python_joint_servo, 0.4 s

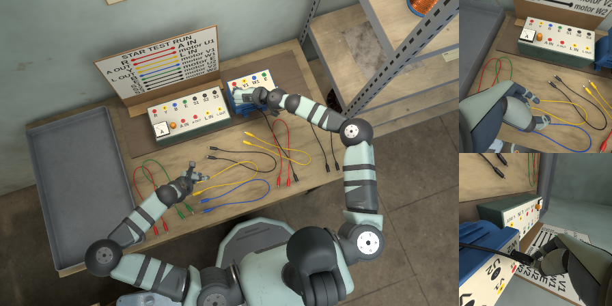R joints 100 23 50 71 -1 -7 -132, 692 -69 1010, 74 1 -67, -1 100 1, 0, tips 7 41 102, 15 39 104, 6 38 53, -8 36 46. L joints 120 55 52 128 47 4 40, 424 151 1012, -7 -76 -65, -57 -51 65, 17, tips 12 -19 105, 13 -60 105, 6 -37 63, -9 -34 56. Torso joints 814. Base. Camera 180 129 2268, 23 -7 -97, -32 -95 0
right.servo_j([1.739, 0.409, 0.871, 1.245, -0.014, -0.114, -2.308])
right.gripper.move(0.000)
right.move_thumb(0.007, 0.041, 0.102)
right.move_index(0.015, 0.039, 0.104)
right.move_middle(0.006, 0.038, 0.053)
right.move_ring(-0.008, 0.036, 0.046)
left.servo_j([2.100, 0.960, 0.900, 2.234, 0.819, 0.072, 0.700])
left.gripper.move(0.017)
left.move_thumb(0.012, -0.019, 0.105)
left.move_index(0.013, -0.060, 0.105)
left.move_middle(0.006, -0.037, 0.063)
left.move_ring(-0.009, -0.034, 0.056)
torso.move(0.814)
base.move(0.000, 0.000, 0.000)

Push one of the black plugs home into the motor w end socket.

right.servo_j([1.724, 0.403, 0.864, 1.230, -0.012, -0.120, -2.310])
right.move_thumb(0.014, 0.049, 0.099)
right.move_index(0.017, 0.026, 0.098)
left.servo_j([2.100, 0.957, 0.901, 2.231, 0.820, 0.070, 0.700])
left.move_index(0.013, -0.061, 0.105)
left.move_middle(0.005, -0.037, 0.063)
left.move_ring(-0.009, -0.034, 0.055)
